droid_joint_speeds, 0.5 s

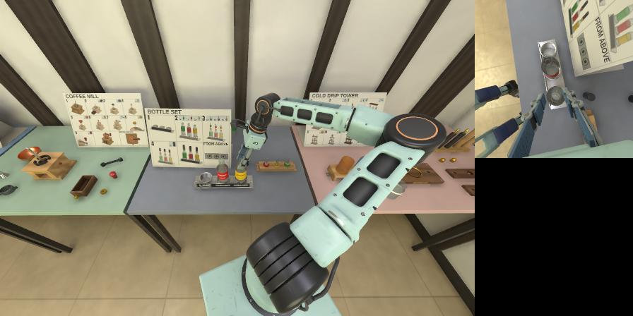R joints 80 73 87 115 116 -68 -43, 456 -96 159, 9 28 -96, 95 -31 0, 42. Torso joints 374. Base. Camera -6 106 730, 63 -25 -74, -37 -93 0

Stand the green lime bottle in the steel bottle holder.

[0.02, -0.08, 0.11, -0.04, 0.11, -0.07, 0.01, 0.70, 0.000, 0.000, 0.000, 0.000]
